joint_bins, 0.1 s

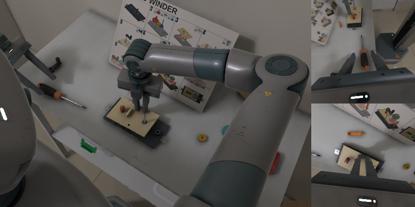R joints 90 5 -106 106 -94 75 -95, 469 85 52, 0 0 -100, 29 -96 0, 17. L joints 78 98 -108 117 -51 51 90, 358 414 60, 10 -69 -72, -99 -15 0, 62. Torso joints 675. Base. Camera 79 -203 850, 46 27 -85, 55 -84 3

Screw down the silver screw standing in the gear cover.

128 127 128 127 129 127 86 34 128 128 128 128 128 128 128 124 128 128 128 128
